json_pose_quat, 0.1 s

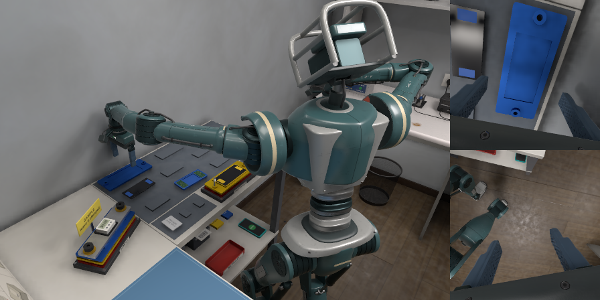R 308 -210 189, 0 0 -100, 82 -57 0, 69. L 505 567 85, 0 -1 -100, 86 50 0, 101. Base. Camera -693 607 849, 79 -30 -54, -35 -94 2
{"right": {"position": [0.308, -0.210, 0.189], "rotation": [0.000, 0.886, 0.463, 0.000], "gripper": 0.069}, "left": {"position": [0.505, 0.567, 0.085], "rotation": [0.004, 0.498, 0.867, -0.002], "gripper": 0.101}, "base": [0.000, 0.000, 0.000]}

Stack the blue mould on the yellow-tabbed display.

{"left": {"position": [0.505, 0.567, 0.080]}}
